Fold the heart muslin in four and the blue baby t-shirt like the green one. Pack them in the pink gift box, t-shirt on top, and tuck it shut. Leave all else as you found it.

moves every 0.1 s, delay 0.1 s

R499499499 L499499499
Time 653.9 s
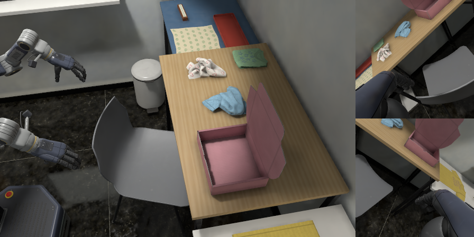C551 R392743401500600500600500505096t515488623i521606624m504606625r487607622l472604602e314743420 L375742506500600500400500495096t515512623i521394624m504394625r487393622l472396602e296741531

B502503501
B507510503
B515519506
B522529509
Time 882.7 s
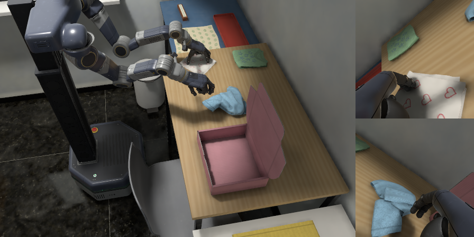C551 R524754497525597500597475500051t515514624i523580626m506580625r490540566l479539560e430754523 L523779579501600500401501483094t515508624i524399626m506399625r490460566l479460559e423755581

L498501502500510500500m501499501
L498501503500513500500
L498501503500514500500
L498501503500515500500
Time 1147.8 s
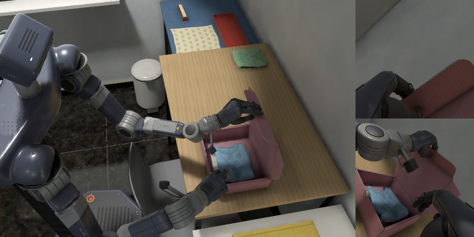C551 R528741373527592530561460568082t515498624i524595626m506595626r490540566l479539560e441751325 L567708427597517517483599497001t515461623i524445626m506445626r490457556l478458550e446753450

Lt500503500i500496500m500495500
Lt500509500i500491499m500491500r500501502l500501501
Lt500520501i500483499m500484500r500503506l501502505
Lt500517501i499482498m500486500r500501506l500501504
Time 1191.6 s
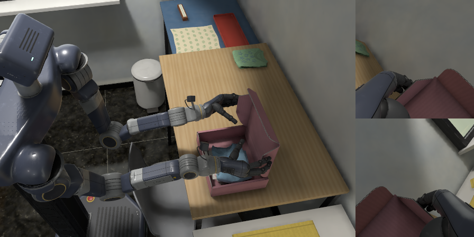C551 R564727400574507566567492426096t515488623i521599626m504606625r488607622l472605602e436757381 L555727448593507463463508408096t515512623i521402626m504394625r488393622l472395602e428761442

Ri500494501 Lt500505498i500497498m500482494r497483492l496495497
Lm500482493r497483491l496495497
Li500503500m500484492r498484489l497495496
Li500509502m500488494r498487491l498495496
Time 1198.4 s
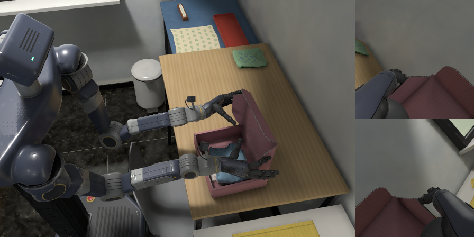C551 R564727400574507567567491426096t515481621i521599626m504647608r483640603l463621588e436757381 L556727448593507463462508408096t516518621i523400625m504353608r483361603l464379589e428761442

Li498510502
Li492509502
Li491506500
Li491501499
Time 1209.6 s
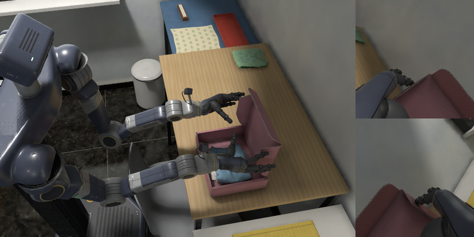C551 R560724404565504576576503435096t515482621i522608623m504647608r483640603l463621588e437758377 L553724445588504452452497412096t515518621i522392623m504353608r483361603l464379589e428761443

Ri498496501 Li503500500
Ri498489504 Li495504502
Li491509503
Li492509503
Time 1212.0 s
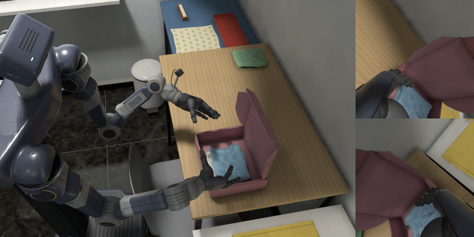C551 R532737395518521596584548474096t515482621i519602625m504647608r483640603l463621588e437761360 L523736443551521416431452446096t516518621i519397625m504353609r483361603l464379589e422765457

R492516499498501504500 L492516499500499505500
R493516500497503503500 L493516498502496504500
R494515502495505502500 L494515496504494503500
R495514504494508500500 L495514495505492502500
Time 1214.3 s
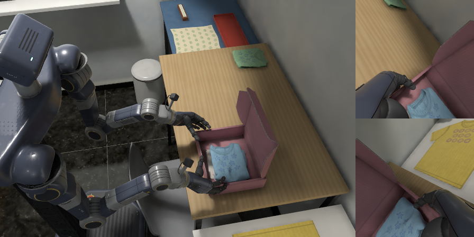C551 R530754396547540578570537439093t515492624i521593626m504607625r486610619l470606601e421766361 L522753442572540443456463418093t515508624i520407626m504392625r487390619l469395601e409767457

R516490486500495496500i500488500m499489500r501504501l501492503 L509490518501505496500i500511500m500512500l501505502
R516491484500496496500t500505500i500490500m499488500l500489503 L510490519501504495500t500495499i500506500m500512500r500494500l500511503
R516491483500496495500t500505499i500495500m500488500 L509491519502504495500t500493500i500505501m500512500l500512503
R516491483500496495500t500507499i500498500l500493501 L509491520502504496500t500489500i500504500m500510500l500510501
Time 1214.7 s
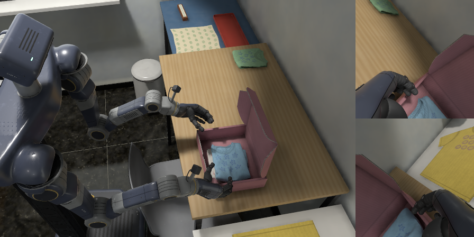C551 R537750390544537581576533444064t515504625i521580626m504587625r487606622l473590609e427765360 L526749449571537439449468420065t515496624i521419625m504413626r488395622l472408608e412767457

R516490483500496495500t500509500i500499500m500495500l500495500 L509491520501503496500t500489500m500505500l500506500
R516490484500496496500t500503500i500497500m500498500l500495500 L509491519501503495500t500501500m500501500l500504500
R516491484500496496500t501516499i500490499m500494499r500498501 L509491519502504495500t501491499i500506499m500504499r500501500
R516491484500496495500t500503500i500500499m500498500r500493500 L509491519502504496500t500499500i499500500m499502500r500503500
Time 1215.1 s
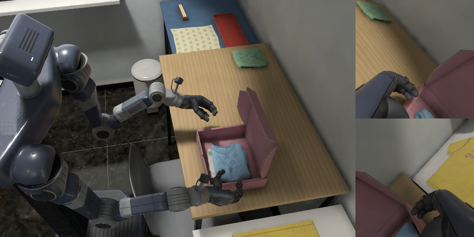C551 R545746383541534584581527449051t515512625i521577626m504579625r487606622l472581609e434762359 L531745458569534436442473423049t515486624i521423625m505421626r487394622l472419609e416767458

R516491484500496495500t500499500i500502500r500488500 L510490518502504495500t500497500i500499500r500511500
R516490485500496495500t499497500i500506500r500475500 L512490517502504495500r500525500
R518490487500495495500r500479500 L513490516502504495500
R519489489500495495500i500501500 L514490515502504495500r500515499
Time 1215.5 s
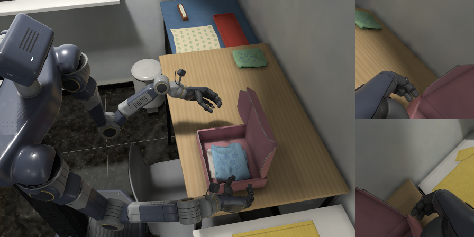C551 R552742377538531587586521455046t515515624i521576625m504577625r487592622l472580609e442759356 L535741466567531433436480426046t515484624i521424625m504423626r487407622l472420609e422765459

R520488492500495494500 L515489513502505495500
R520488494500495494500 L516489511502505494500
R520489496500494494500 L517489510502505494500
R521488498500494493500 L517489509502505494500
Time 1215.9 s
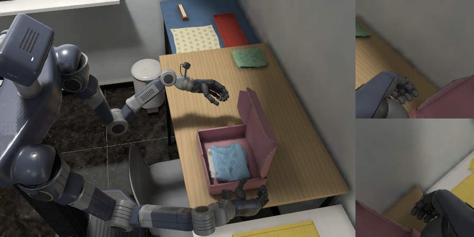C551 R562737373533528590591514462045t515517624i521577625m504577625r488578622l472580609e451753354 L542737471565528429429488431046t515484624i521423625m504423626r487422621l472420609e430763462

R521488499499494493500 L518489508502504495500
R521488500499495494500 L518489508502504495500
R521488502500495495500 L519489506502504495500
R521488504500496495500 L519489504501503496500
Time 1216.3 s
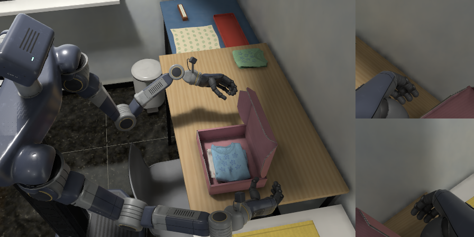C551 R571733373527526593596505471045t515517624i521577625m504577625r488578622l472580609e460745351 L551732475561526425423496436046t515484624i521423625m504423626r487422621l472420609e438758465

R520489506500497497500 L519489500500502498500
R518490508 L518491499500501499500
R513492507500500499500 L514493498
R507495505 L508495498
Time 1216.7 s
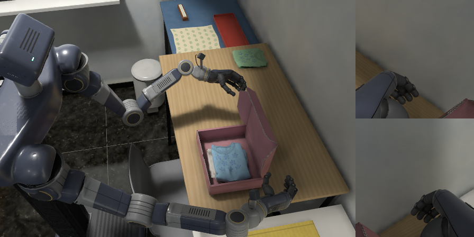C551 R581728376523524594597501476045t515517624i521577625m504577625r488578622l472580609e468734350 L559728476559524423421499439046t515484624i521423625m504423626r487422621l472420609e446753468

R502497503
R499498501
L499499500
hold
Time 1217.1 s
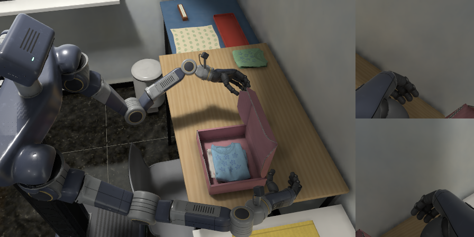C551 R583727377524524594597500476045t515517624i521577625m504577625r488578622l472580609e470732351 L562727475559524423421500439046t515484624i521423625m504423626r487422621l472420609e448752468

R497499501 L500500499
R492500507 L504500496500504499500
R487500514 L508500492500508499500
R488500516500499500500 L505499491500508500500
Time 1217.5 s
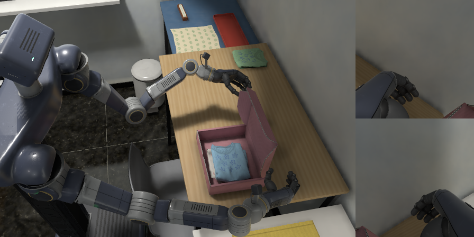C551 R581727379524524594597500476045t515517624i521577625m504577625r488578622l472580609e469734352 L564727474556524421419500442046t515484624i521423625m504423626r487422621l472420609e449751468

R492499514500497500500 L500500490500506500500
R495499512500494500500 L498499487501505500500
R495499511500493500500 L497499485501506500500
R495499512500493500500t500499500 L497499484500507500500
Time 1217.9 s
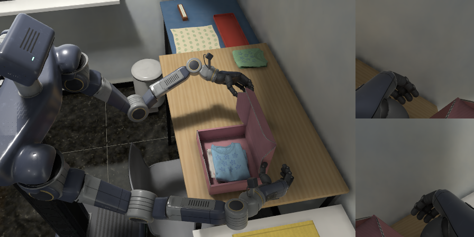C551 R578727385518525595598500481045t515517624i521577625m504577625r488578622l472580609e467736354 L564727469549524416413500450045t514483624i521423625m504423626r487422621l472420609e451749469

R495499515500493500500 L498500483500507500500t501501500
R496499517500493500500 L500499483500507500500
R498499517500493500500 L502499484500506500500
R500499516500493500500t501498501 L504499485500506500500t501502500
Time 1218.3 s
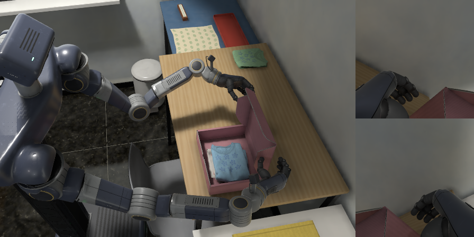C551 R576727392508524597600500492045t514518624i521577625m504577625r488578622l472580609e470733354 L564727462539524411409500460044t514482624i521423625m504423626r487422621l472420609e453747469

R500499515501493500500t501498501 L505499486500506500500
R499499510 L503499490500504500500t501502500
R498499504500499500500t502498500
Lt501502501
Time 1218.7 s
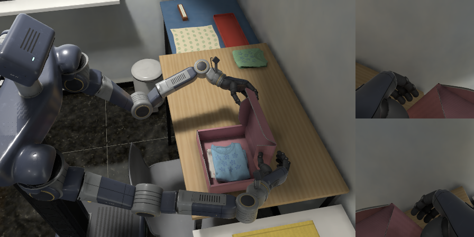C551 R577727396500524597600500500046t514516625i521577625m504577625r488578622l472580609e473727355 L566727458533524409406500466045t515483624i521423625m504423626r487422621l472420609e456745469

Lt501502501
hold
R499499501t501504500i500496500m500496500r500495500l500497500 L499499499t501497500i500504500m500505500r500504500l500504500
R499499506500499500500t500512500i500489500m500488500r500487500l500489500 L500499495500501500500t500488500i500512500m500512500r500511500l500512500
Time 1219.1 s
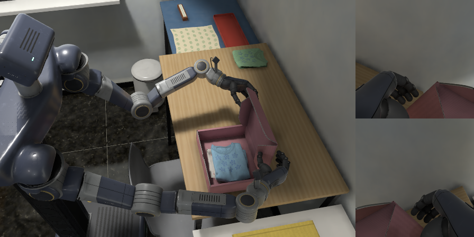C551 R576727396500524597600500500046t515515624i521577625m504577625r488578622l472580609e473727355 L566727458533524409406500466046t515484625i521423625m504423626r487422621l472420609e456745469

R498499510500498500500t500512500i500489500m500488500r500487500l500489500 L502499490t500488500m500513500r500511500l500512500
R499500512500498500500t500511500i500488500m500487500r500487499l500489500 L503500488500502500500t500488500i500499500m500503500r500511500l500512500
R500500512t500509500i500495500m500502500r500501499 L503500487500502500500t501495499i500501499m501502499l500505500
R500499511500499500500t500498499i500495500m500505499l500494500 L504499489t502484495i500509498m501505498
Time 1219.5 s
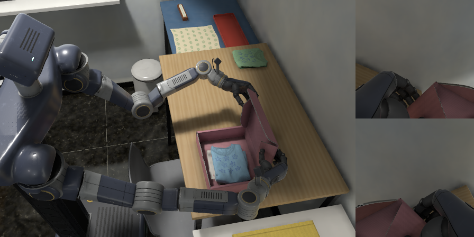C551 R577727400497524597600500503023t515526625i521564625m504564626r487565622l472567610e474725356 L567727455530524408405500469028t514474625i521430626m503431626r487434621l472435609e457744469

R500499509t501506498i500496499m500496499r500498499l500495500 L504499489t504470488i499519495m501510496
R500499507t503523492i500488496m500488497r500497499l501498499 L503499491t505462481i499522492m500513495
R499499506t505539484i499482493m501484496r501495499l501497499 L501499493t505471485i499518493r501505499
R499499505t505535482i499481491m501488495r501496499l501496499 L501499496t504479489i499520492m500511496l500504500
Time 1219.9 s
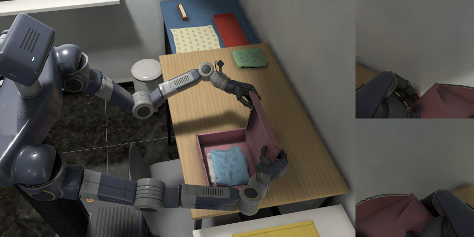C551 R577727404497524597600500504007t515537622i521558624m504560624r487565621l472563609e475723357 L569727451530524408405500469000t515454618i521439623m504438624r487437621l472435609e458742468

Rt505528486i499480491m501489496l500498500 Lt503483492i499521492m501512496
R498498502i499479490m500488495r500497499 L500499498t503482492i500521492m501512496r500503499l500505500
R498498502r500498500l500498500 Lt504480490i501522491m501512495l500504500
Rt503526487i496481491m500489495 L499500496500501500500m500512496r500503499
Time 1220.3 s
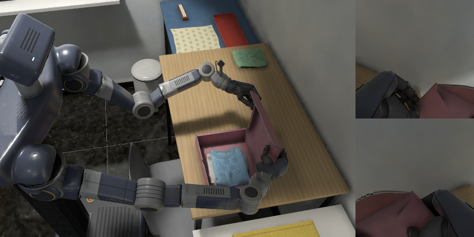C551 R578727404497524597600500503004t516539622i524558624m504558624r488561620l473561609e475722357 L570727452531524408405500469000t515454619i521441624m504441624r488442620l472440609e458742468

Rt502522489i496484493m500491496l500498500 Lt503482491i498520492m500511496r500501500l500502500
Rt502519492i496487495r500499500 Lt503485493i501519492
Rt502516494m500493497l501498500 Lt503488495i502515494m501509495
Rt502514495 Lt503492497i502513495m501508496
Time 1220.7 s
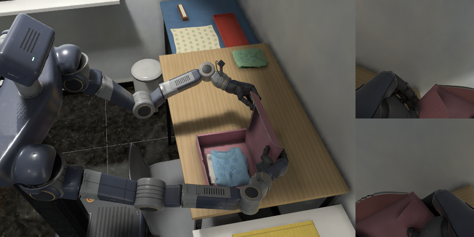C551 R578727404497524597600500503004t515539622i522558624m504558624r488560621l472561609e475722357 L570727452530524408405500469000t515454619i520442625m504441625r488443620l472443609e459742468

Rt502513495i498488495 Lt501496499i499510496m500506497r500499501
Rt502512496i499489496m501494498 Lt501498500
Lt500499501i500509497m500505498
Rt503515494m501494497
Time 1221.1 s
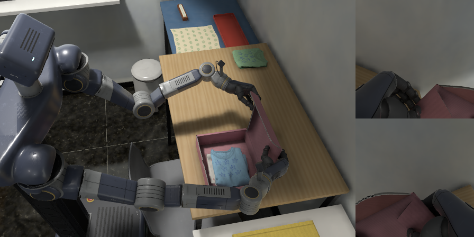C551 R578727404497524597600500503005t515537622i521557624m504558624r488560620l473560610e475722357 L570727452530524408405500469000t515456620i521442625m504441625r488442621l472443609e459742468

Rt503515495m500494497 L498499497i500506498m500503499
R498499503t503514495 L498499503t500499499i500502499m500501499
R498499502t503515494i499488495 L497499508t500501500i500499500m500499500r500499500l500499500
Rt503517494i499487495m500492497l500498499 L496500513t500502500i500498500m500498500r500497500l500497500
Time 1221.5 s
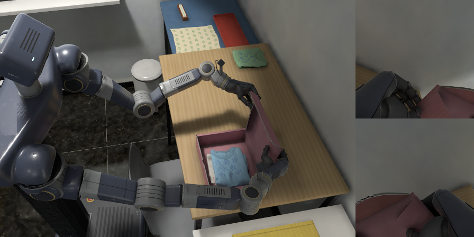C551 R578727404497524597600500504005t515537622i522557624m504558624r488560620l473560609e476721357 L569727453529524408405500470002t515457621i521441625m504440625r488442621l472443609e459742468

R498498502 L496500515500499500500t500502500i499497500m500497500r500496500l500496500
R498498504 L496499514500498500500t500506500i500495500m500494500r500493500l500493500
R498498506t502515495i498489496l500499500 L495498512500496500500t500518502i500487500m500487500r500489500l500483500
R498499507t502512496i498491497m501494497 L495498512500495500500t500518503i500488500m500488500r500488501
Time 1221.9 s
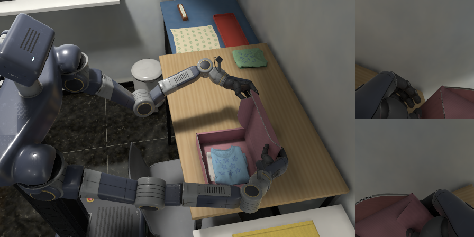C551 R578727405496524597600500504005t515537623i522557624m503557625r488560620l473559609e476721358 L568727459531524408405500468011t515462621i521436625m504435625r488436621l472436609e458742470

R499499507t502509497i499493497r500501500 L494499512500495500500t500515502r500491501
R499499508t502507498i500494498m501495498 L494499513500495500500t500510501l500496500
R498499508t502506499 L495498512500495500500t500505501
R498499506t501506499r499501501 L496498509500496500500l500499500
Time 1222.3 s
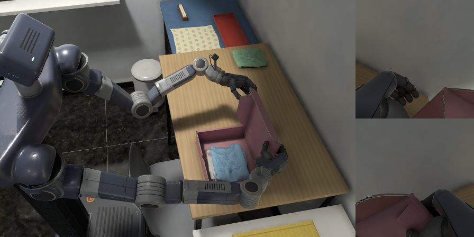C551 R578727409496524597600500504006t515536623i521557625m504557625r488561620l473560609e476721359 L566727464538524411408500460040t515480624i521426625m504425625r488425622l472423610e456744470

R498499503m500496498 L496499506500497499500
Rt501506498i500496498 L497499503
Rt501504499i500497499m500497498
Rt501503499i500498499r500499500
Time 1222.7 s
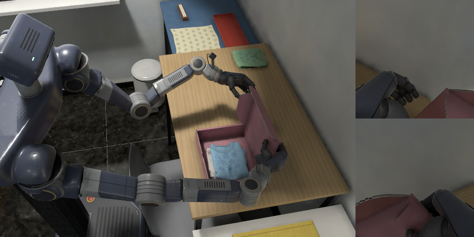C551 R578727410497524597600500503006t515535623i521557625m504557625r487561621l473559609e476721360 L565727467542524412410500457042t514482625i521425625m504425625r488425622l473422610e454746470

Rt501504499i500497499
Rt502505499i500496499
Rt502507498i500495498m500496498r500499500
Rt502508497
R496499499i499494498m500495498
Rt501508498r500499500
R497498500t502511497i499493498m500494498r500498500
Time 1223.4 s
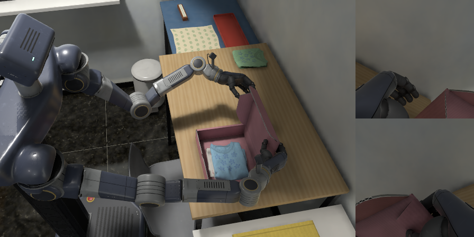C551 R578727410497524597600500503006t515535623i521556624m504557624r487560621l473559609e475721360 L566727467542524412410500457042t514482625i521425625m504425625r488425622l473422610e454746470

R498498500t502513496i500492497
Rt502511497i500494498 L499500499
Rt502508498i500496499r500499500
Rt502505499i500498499m501496498
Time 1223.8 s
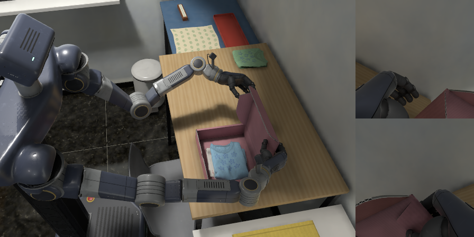C551 R578727410497524597600500503006t515535623i521556625m504556625r487558621l473559609e475721360 L566727466542524412410500457042t514482625i521425625m504425625r488425622l473422610e454746470

Rt501504499 L498499496500501500500
Rt501502500i500499500m500498499 L498499490500503500500
Rt501501500 L500498486500505500500
Ri500499500m500499500 L502498484500507500500t501500500
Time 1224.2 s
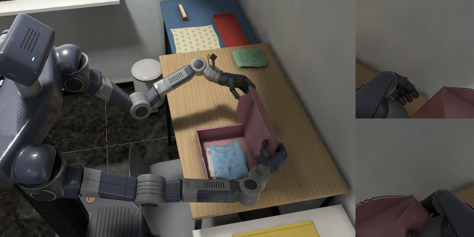C551 R578727410497524597600500503007t515534624i521557625m504557625r487558622l473559609e475721360 L565727464539524411408500460041t514481624i521425625m504425625r488425622l473422610e454746470

Rt501501500i500501500 L503499485500507500500t501501500
Rm500499500 L504499487500505500500
Rt501500500m500499500 L504499488500503500500
L505499489500503500500
